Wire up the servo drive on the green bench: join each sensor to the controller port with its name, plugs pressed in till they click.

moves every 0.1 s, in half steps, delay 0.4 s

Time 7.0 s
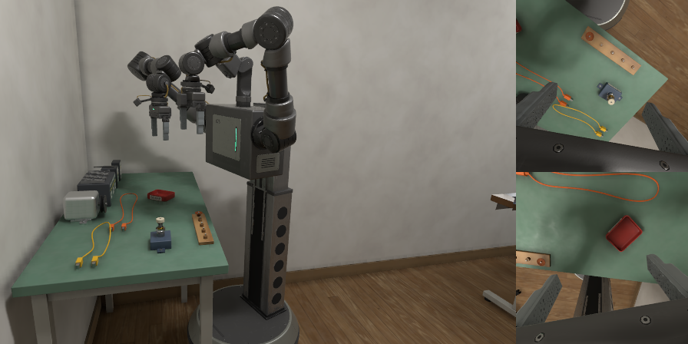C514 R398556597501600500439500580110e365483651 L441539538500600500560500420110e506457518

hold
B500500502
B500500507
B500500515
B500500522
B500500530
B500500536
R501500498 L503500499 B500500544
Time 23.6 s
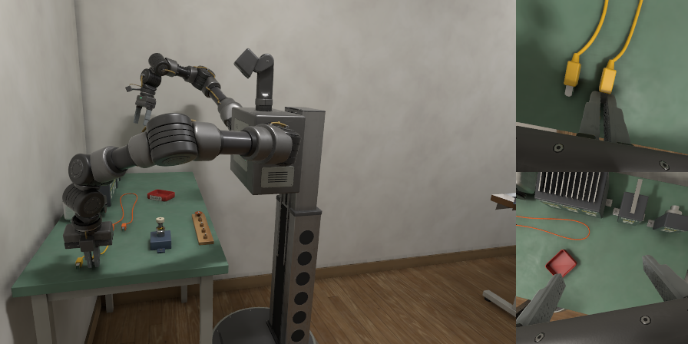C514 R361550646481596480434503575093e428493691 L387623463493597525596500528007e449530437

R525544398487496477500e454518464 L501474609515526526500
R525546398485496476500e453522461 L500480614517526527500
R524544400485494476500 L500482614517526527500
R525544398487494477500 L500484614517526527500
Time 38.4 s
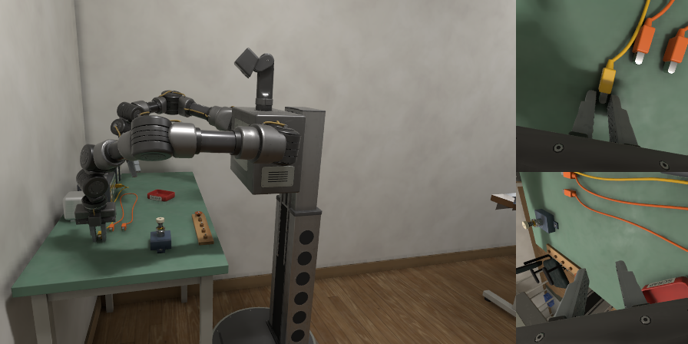C514 R377592585541576450448565556036e394523665 L372626504492597525595500530009e430534463

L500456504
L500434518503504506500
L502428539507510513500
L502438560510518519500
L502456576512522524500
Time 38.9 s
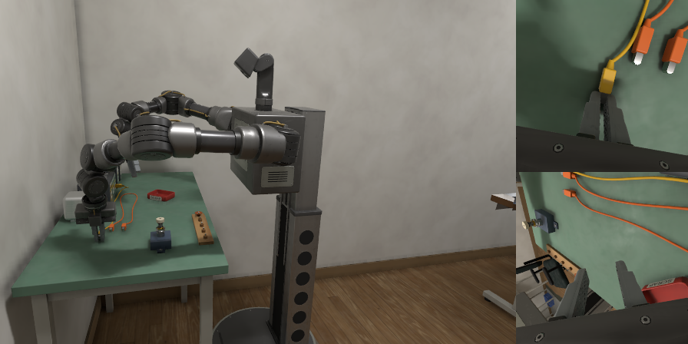C514 R376592585541576450448565556036e394523665 L373625505492597525595500530007e431534463

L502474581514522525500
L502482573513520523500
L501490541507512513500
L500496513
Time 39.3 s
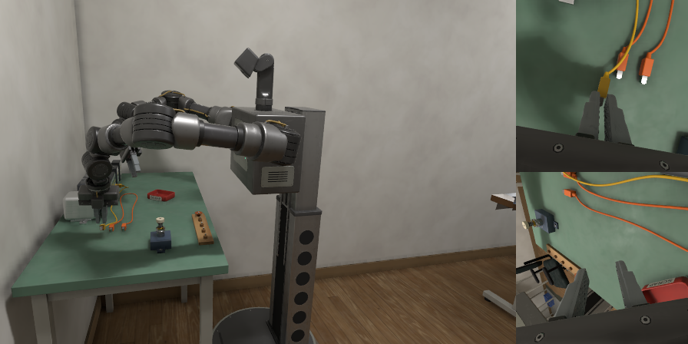C514 R377592585541576449448565555036e394523665 L373612512486595529597507524004e433526460

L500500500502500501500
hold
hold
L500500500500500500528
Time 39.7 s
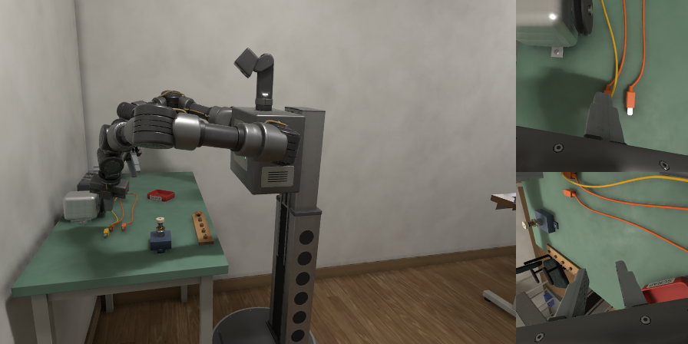C514 R376592585541576449448565556036e394523665 L373607526477589538597520512000e434526459

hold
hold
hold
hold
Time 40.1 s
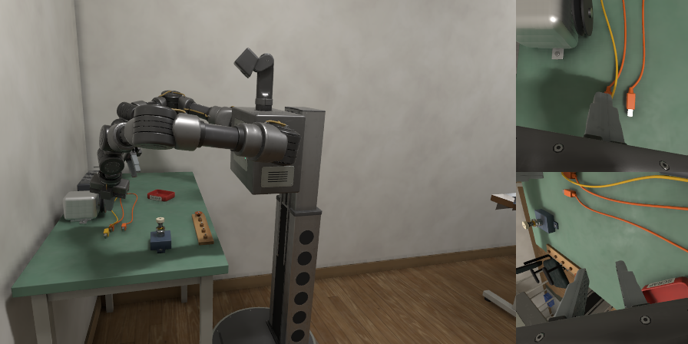C514 R376592585541576450448565556036e394523665 L373607526476589539597521512000e434527459

hold
hold
hold
L503506481497496496500
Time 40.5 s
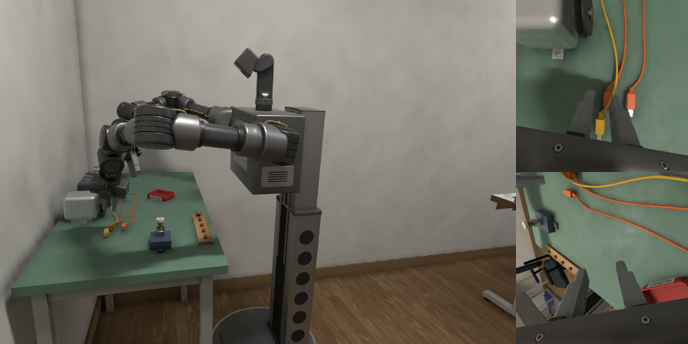C514 R376592585541576450448565556036e394523665 L373607526476589539597521512027e434527459

L507514461494494490500
L509516450492488485500
L509514450491484479500
L509514450487482477500
L509516453487484477500
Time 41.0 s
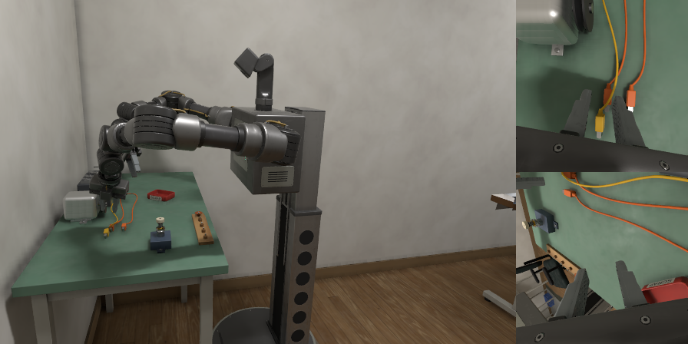C514 R376592585541576449448565555036e394523665 L373608523477590537597519514028e434527458

L508520459491488484500
L505522469494492490500
L504516480497496494500
hold
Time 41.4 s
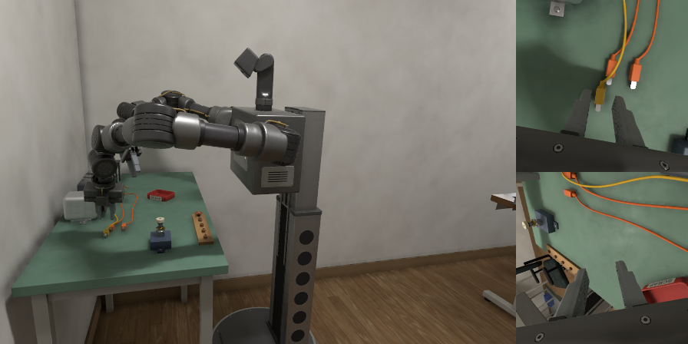C514 R376592585541576450448565556036e394523665 L375612513487595529597506523028e434526459

hold
hold
hold
L501518498500502500500
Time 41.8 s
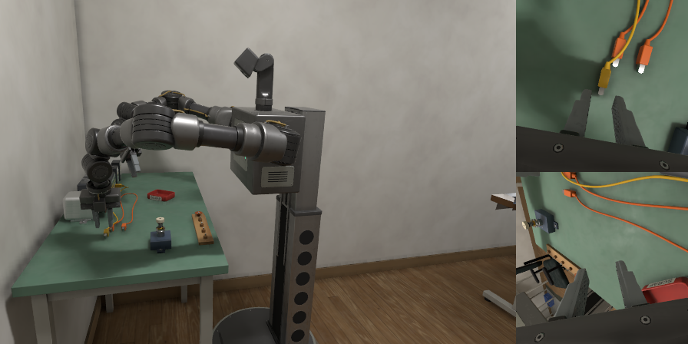C514 R376592585541576450448565556036e394523665 L376615507493597525596500528028e433527461

L501534498500504500500
L501546498
L500542500499502502500
L502534501
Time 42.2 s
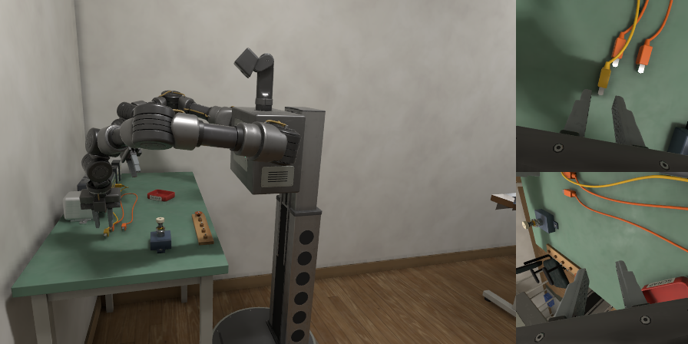C514 R376592585541576449448565556036e394523665 L376615507493597525596500528028e432527461

L502522501
L500512500
hold
hold
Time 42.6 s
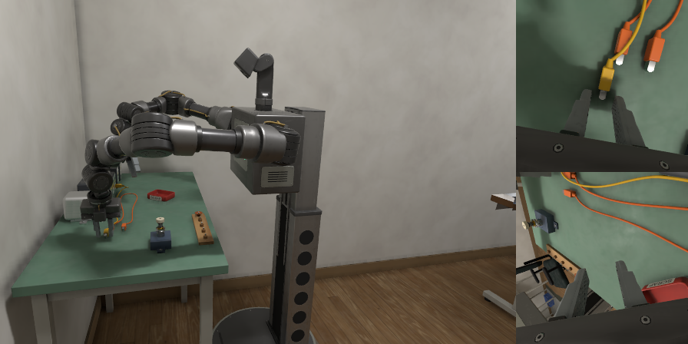C514 R376592585541576450448565556036e394523665 L376624507493597524597500526028e431532462

hold
L500500500500500500472
hold
hold
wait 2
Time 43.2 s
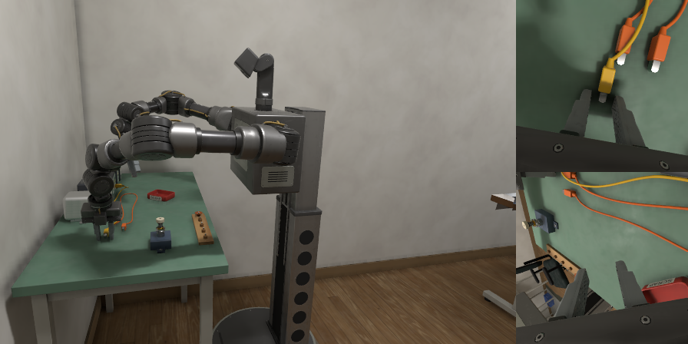C514 R377592585541576450448565556036e394523665 L376626507493597524597500526028e431534462

hold
L500486500
L500462500
L500438513503504504500
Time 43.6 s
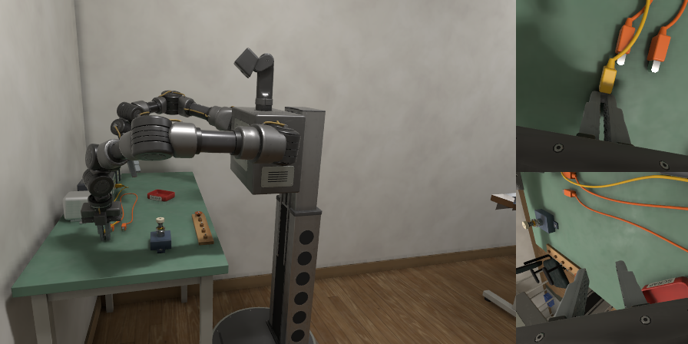C514 R376592585541576450448565556036e394523665 L376626507493597524597500526007e431534462

L500426538508510511500
L499432561512516520500
L498450576514520525500
L498468585514522528500
L498476589516524529500
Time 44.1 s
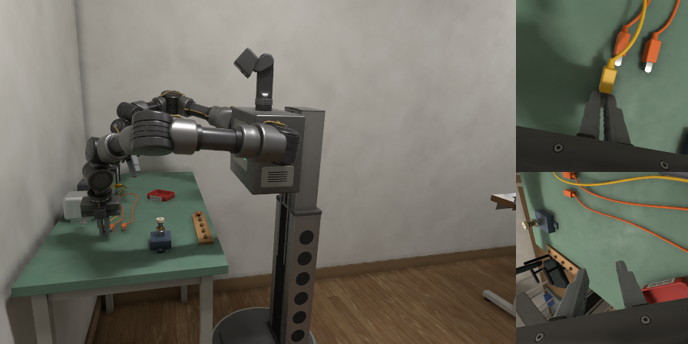C514 R376592585541576450448565556036e394523665 L376620508492596525597501525007e432530461

L498482592516524529500
L499486590516524529500
L499486588516524529500
L500486589518524530500e492522511
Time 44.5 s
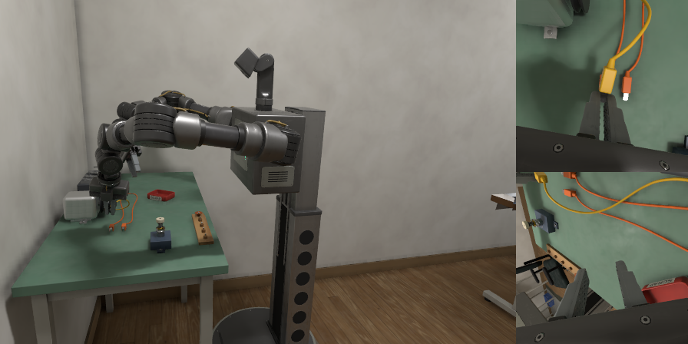C514 R377592585541576450448565556036e394523665 L376608523481592535598516513007e434526459

L500488589518524530500e489524517
L500490589516524529500e488532518
L501490587516524529500e486540522
L503492588516524529500e486548522
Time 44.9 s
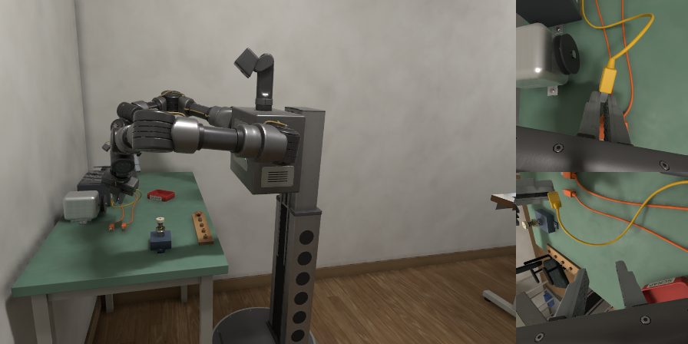C514 R377592585541576450448565556036e394523665 L375605541470582549594535499007e433530460

L501492582515522526500e487544525
L503494572513518523500
L501498548509512516500
L499494522
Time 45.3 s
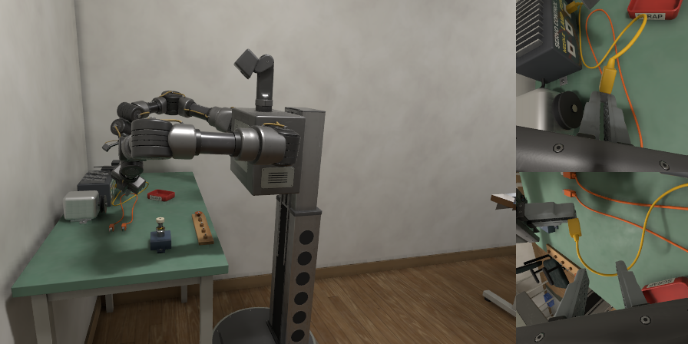C514 R377592585541576450448565556036e394523665 L375603560464568564583555488007e430536464

L503500504501502503500
hold
L501500498
hold
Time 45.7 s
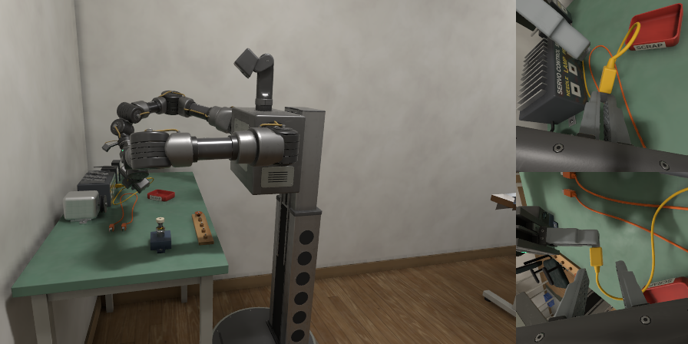C514 R376592585541576449448565555036e394523665 L375601575463556574571569484007e427544469

hold
R508506493505506498500
R516514486513514498500
R522522480515516497500
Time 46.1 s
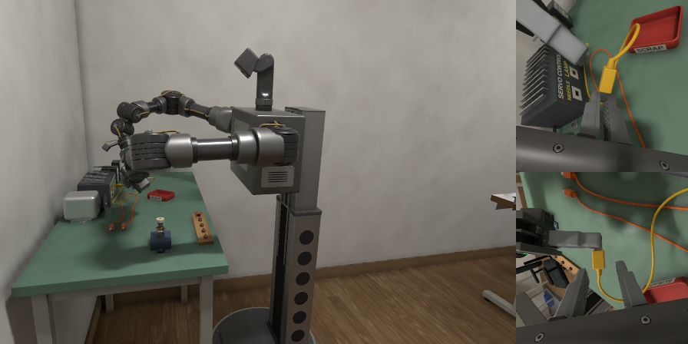C514 R377592585541576450448565556036e394523665 L376601575463555575570570483007e427544469

R524528481514514496500
R519528481508508498500
R512522486
R506514492
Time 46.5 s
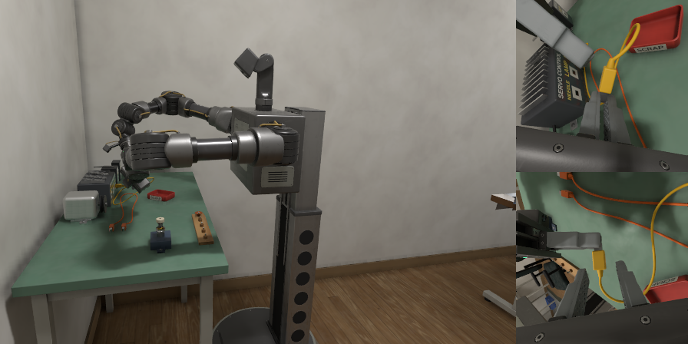C514 R378593584540578451451563560036e394524665 L375601575463555575570570483007e427544469

R504506497
hold
hold
R500498500500500500464
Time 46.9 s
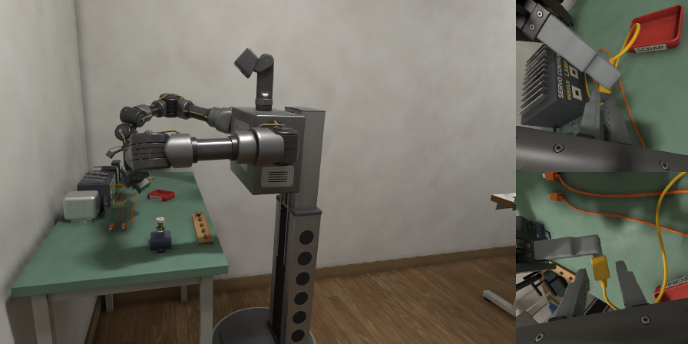C514 R382599580538580454457560568036e393526663 L375601575463555575570570483007e427544469

hold
hold
hold
L500500500500500500521
